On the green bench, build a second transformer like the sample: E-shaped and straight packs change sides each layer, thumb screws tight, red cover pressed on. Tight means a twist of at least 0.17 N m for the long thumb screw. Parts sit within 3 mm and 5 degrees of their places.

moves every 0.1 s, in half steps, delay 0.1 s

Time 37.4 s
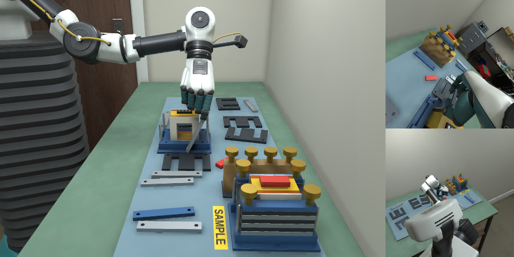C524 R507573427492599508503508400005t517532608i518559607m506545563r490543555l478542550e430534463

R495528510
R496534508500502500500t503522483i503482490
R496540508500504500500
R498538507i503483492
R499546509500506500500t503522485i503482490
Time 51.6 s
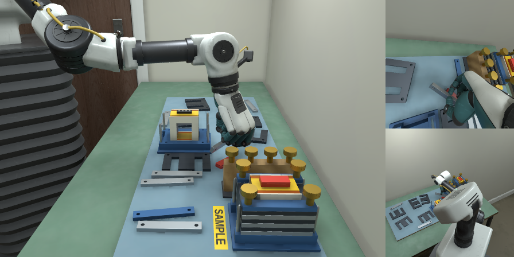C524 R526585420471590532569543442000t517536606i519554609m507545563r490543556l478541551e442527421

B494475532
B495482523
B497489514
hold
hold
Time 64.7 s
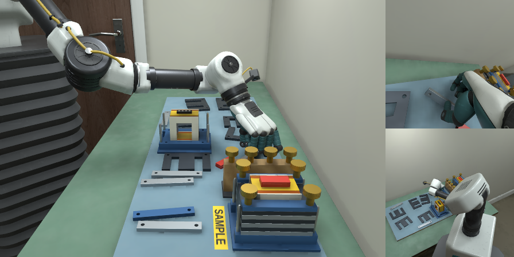C524 R541594417500600500570500428015t518525606i517568607m507543574r490540566l479539560e442538424

R501488508
R506482517
R513488529
R520496537
R524502542
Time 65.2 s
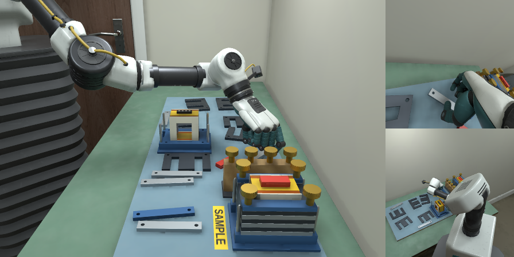C524 R543592419500600500570500428015t518525606i517568607m507543574r490540566l479539560e444538426

R523502541
R514500527
hold
hold
hold
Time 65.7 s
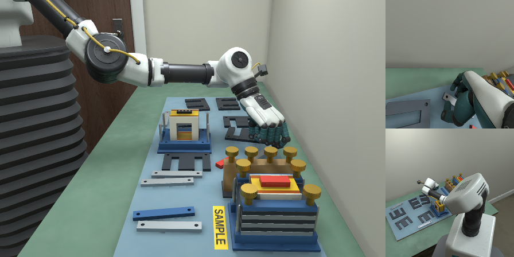C524 R548594426500600500570500428015t518525606i517568607m507543574r490540566l479539560e449538437

hold
hold
hold
R498502501
R498514501
R498520501
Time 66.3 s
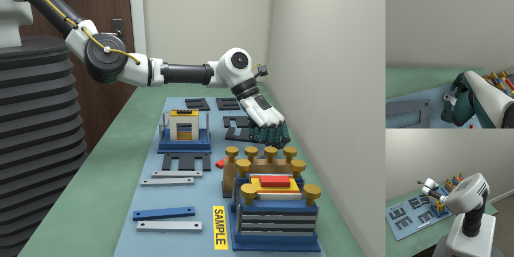C524 R548594426500600500570500428015t518525606i517568607m507543574r490540566l479539560e449538437

R498514501
R497504499
R496500499
Rt500505500i501495500
hold
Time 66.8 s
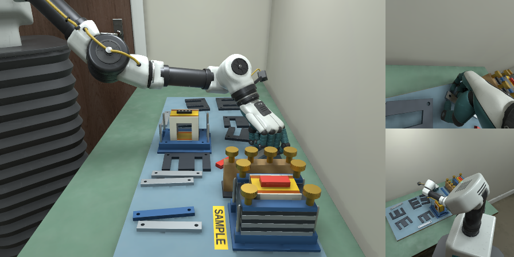C524 R548598426500600500570500428014t518526606i517567607m507543574r490540566l479539560e449539439

hold
Rt500502500i500495500
Rt500501500
Rt500498500i499500500
Rt500501499i501498499r500500499l500500499
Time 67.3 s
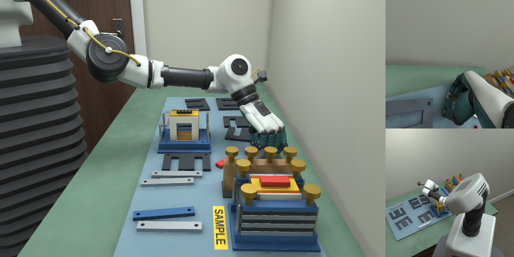C524 R548598426500600500570500428007t518530606i518561608m507543574r490540566l479539560e449539439

R496498501m500500499l500500498
Rt500504498i501495498m500500498r500501498
Rm500500497r500501498l500500498
R498500501t500504499i500495499r500501498
Ri501494498m500500498r500500498
Rt501505498i501493497l500500499
Rm500500499
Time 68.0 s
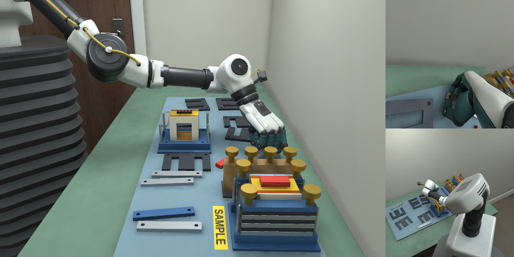C524 R548598426500600500570500428006t517531606i518561608m507543571r490541563l478539557e449539439

Rt501506497i501492496m500500499r500500499
hold
Rt501507497i502491496m500500499r500501499l501501499
Rt501508496i502490495m500500499r500501499
hold
Rt501509495i502489494m500500499r500500499l500500499
hold
Rt501511495i502488494m500500499r500500499l500500499
hold
Rt501512494i502487493m500501498r500501499l500500499
hold
Rt501513493i502486492r500501499
hold
Rt501514492i502485491m500500499r500500499l500501499
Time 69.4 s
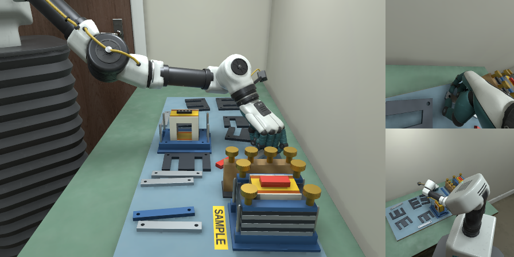C524 R548598426500600500570500428006t518532606i518561608m507545566r490542559l478540554e450539439

hold
Rt501515492i502484490r499500499
hold
Rt502516491i496483490m500500499r500500499l501500499
hold
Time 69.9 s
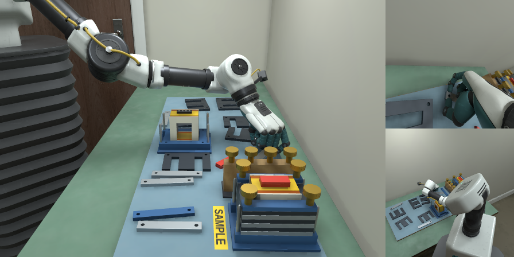C524 R548598426500600500570500428005t517532606i523561608m507545565r490542558l478541553e450538439

R496492501t503517490i499482489r500501499
R496486499
R496472499t503518489i502481487m500500499r500501499
R496456499t503519488r500500499l500501499
R496444501
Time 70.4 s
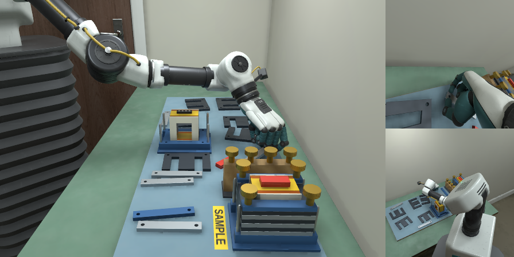C524 R548595426500600500570500428006t518532607i519561608m507545564r490543557l479541552e449539438

R496444501
R496444501
R498444501
R498454501
R497472499
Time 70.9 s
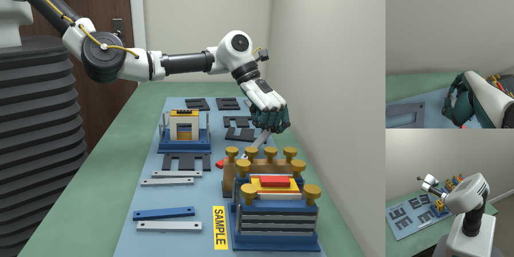C524 R548582426500600500570500428006t519532607i519560608m507544563r490543556l478542551e449537433

hold
hold
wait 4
R498482501
R498466501
R498450501
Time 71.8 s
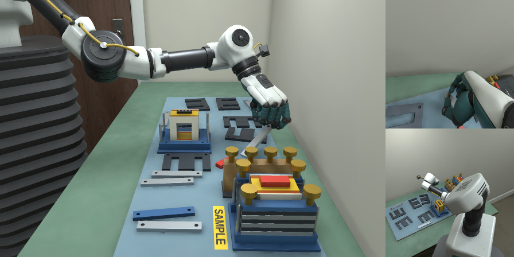C524 R548580426500600500570500428006t519532607i519560608m507544563r490543556l478542551e449536431

R496442501
R496440501
R496446501
R497464499
hold
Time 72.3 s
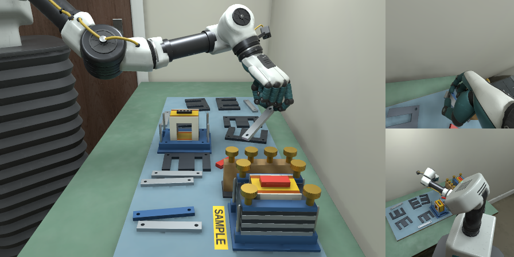C524 R548568426500600500570500428006t519532607i519560608m507544563r490543556l478542551e451532428

hold
R496496501
hold
B501503496
B504513483
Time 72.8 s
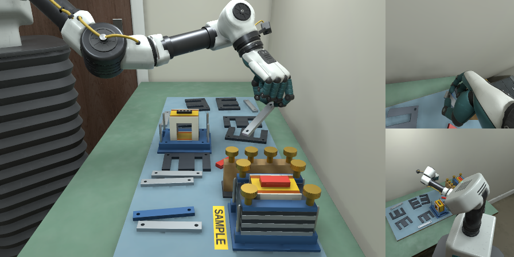C524 R548567426500600500570500428006t519532607i519560608m507544563r490543556l478542551e451532428

B508526466
Rt500520487i503481489m500501499 B512538451
B515547441
B517552434
B517550435
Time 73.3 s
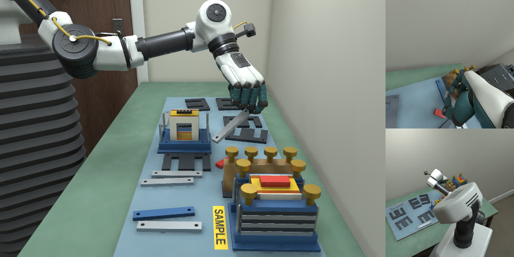C524 R528566415500600500557500418006t519532607i519560609m507545563r490543556l478542551e436532431

Ri503481487 B516546441
B513538451
B508526465
B503512483
hold
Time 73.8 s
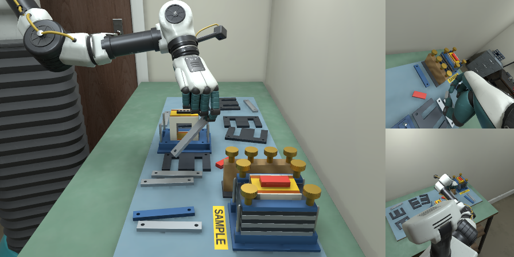C524 R506566406500600500541500409005t517533606i519561609m507545563r490543556l478542551e417532439

hold
Rt502518489i503480486
hold
hold
hold
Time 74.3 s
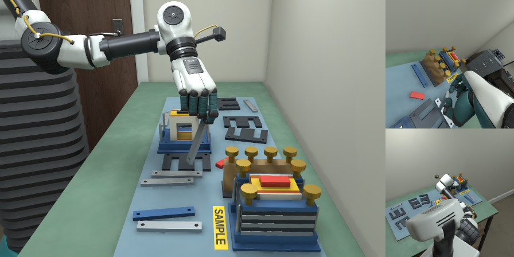C524 R506567406500600500541500409005t517533606i519561609m507545563r490543556l478542551e416532440

hold
hold
hold
hold
R497498522501510502500
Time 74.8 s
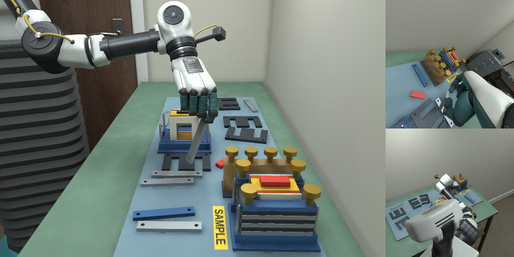C524 R506567406500600500541500409005t517533606i519561609m507545563r490543556l478542551e416532440

R498504541502522506500
R502510563503532509500
R502510570503538509500
R501510572505538509500
R499508562505534509500
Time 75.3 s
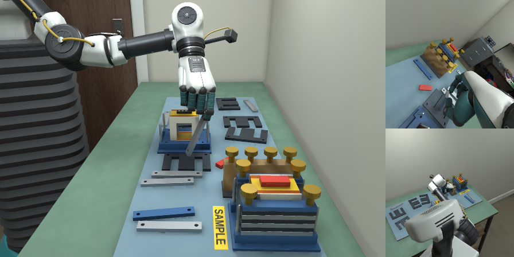C524 R507570419494600504516505401005t517533606i519561609m507545563r490543556l478542551e425534455

R498508548505526507500
R499508532502518506500
R498506518
R496500508
hold
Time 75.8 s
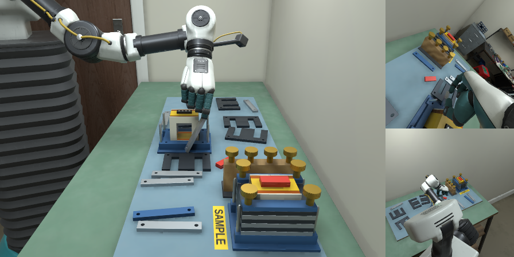C524 R507572426491599507502507400005t517532607i519560608m507545563r490543556l478542551e431532463

hold
Rt504519487
hold
hold
R497488497
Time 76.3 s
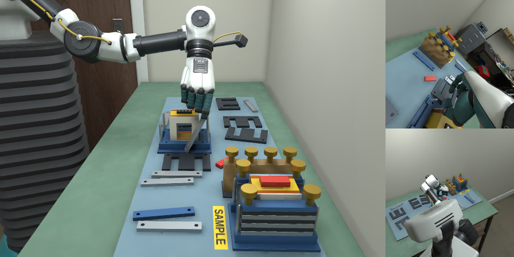C524 R507572426491599507503507400005t518532608i519560608m507545563r490543556l478542551e430533463

R497478491
R496466484
R498458482
R497454480
R498456482
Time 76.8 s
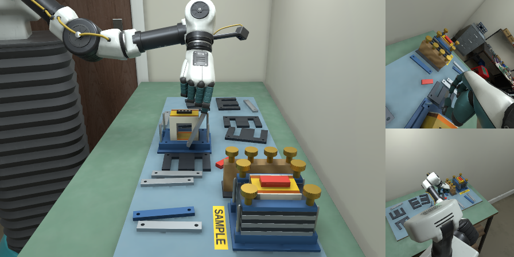C524 R507565423491599507503507400005t519532607i519560608m507545563r490543556l478542551e431530460

R496470489
hold
R496494501
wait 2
R497474503500498500500
R498452507499494498500
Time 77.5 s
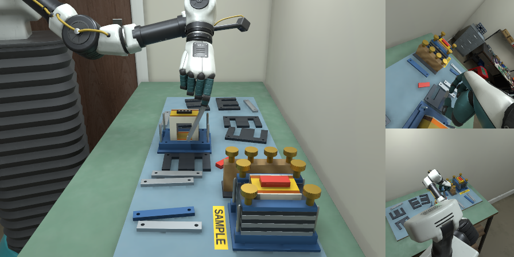C524 R507562421491599507503507400005t519532607i519560608m507545563r490543556l478542551e432529459

R499434515499478498500
R499428528499462498500
R505424554499446496500
R508428580498438494500
R512446604498432494500
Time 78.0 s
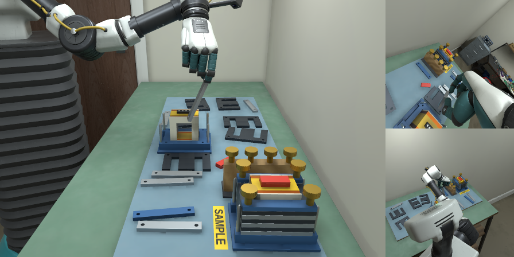C524 R507548426492600504525506403005t519532607i519560608m507545563r490543556l478542551e430529457

R513464612501430496500
R515486618501430496500
R515502618502430495500
R514522614502430495500
R512540604502430495500
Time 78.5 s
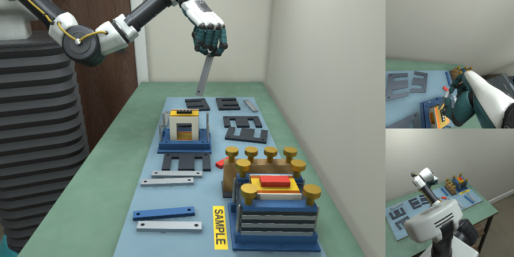C524 R512541453495600499575503434005t519532607i519560608m507545563r490543556l478542551e428536465

R510562586502434495500
R507576566504438494500
R504576539505450496500
R501568521503464497500t500519488
R498556507502480499500
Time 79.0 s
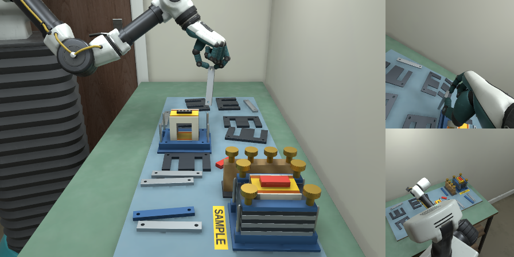C524 R515557472499600500598501483005t519532607i519560608m507545563r490543556l478542551e420544468

R497548503502492499500
R496528501
hold
R498498501
hold
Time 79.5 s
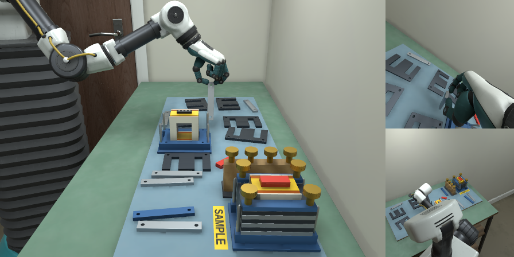C524 R515567473499600501600501492005t517533607i519560609m507545563r490543556l478542551e416547466

hold
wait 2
R498504501
R498514501
R496520501
R496518501
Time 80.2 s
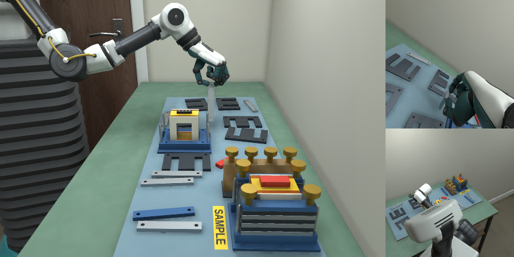C524 R515569473499600501600501491005t517533607i519560609m507545563r490543556l478542551e416547467

R496510501
hold
hold
hold
R499498503
R499500503
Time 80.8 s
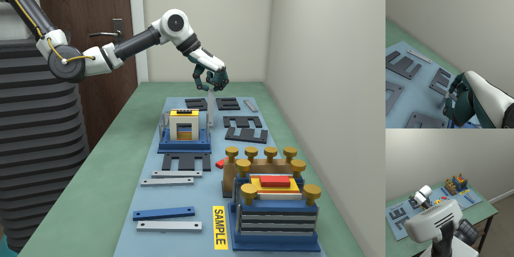C524 R515572473500600501600501491005t517533607i519560609m507545563r490543556l478542551e415548467

R498502501
R498504501
hold
R496494501
hold
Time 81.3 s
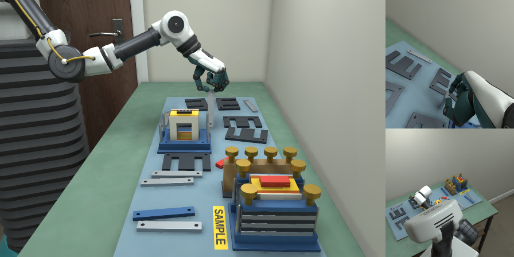C524 R515573474500600501600500491005t517533607i519560609m507545563r490543556l478542551e414548467

hold
hold
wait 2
R498500511
R497504520
R496508525
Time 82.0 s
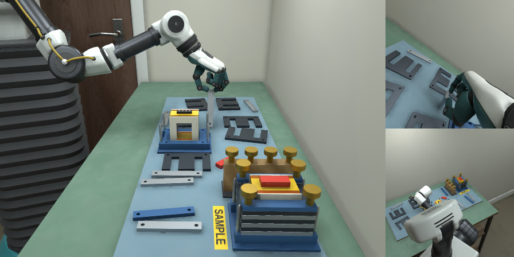C524 R515573474500600501600501491005t517533607i519560609m507545563r490543556l478542551e414548468

R496508523
R496510523
R496510523
R497512522
R497512522
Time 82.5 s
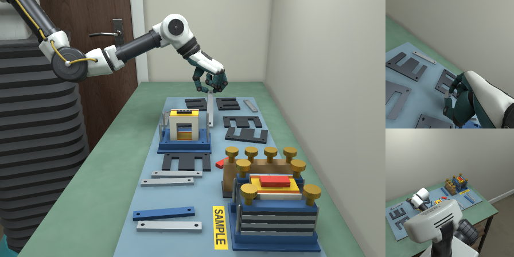C524 R514575480500600501600500491005t517533607i519560609m507545563r490543556l478542551e414550473

R497512520
R497512520
R497512520
R496512518
R496514518t504518489i504481486
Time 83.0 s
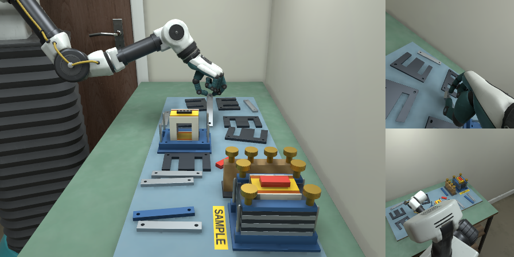C524 R514580484500600500600501491005t517533607i519560609m507545563r490543556l478542551e413551478

R495516517t502513493i502488494r500501499
R495518517
R497514514t500498504i499500504m499498512r500497510l501497509
Rt500500503
Rt500502502
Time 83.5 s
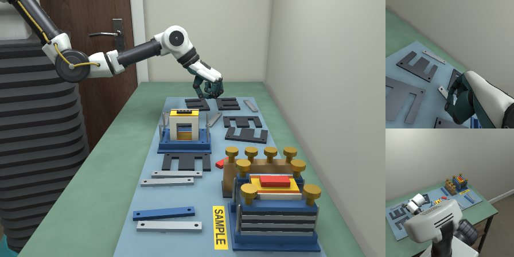C524 R514584488499600501600501491000t517540604i520551606m507545564r490542557l479541552e412552481

Rt501503499i501498499l500500502
Rt501504497i501495497m500501500r500501500
Rt501498499i500501499
Rt500490500i498511500
Rt500488500i498517501m500500501
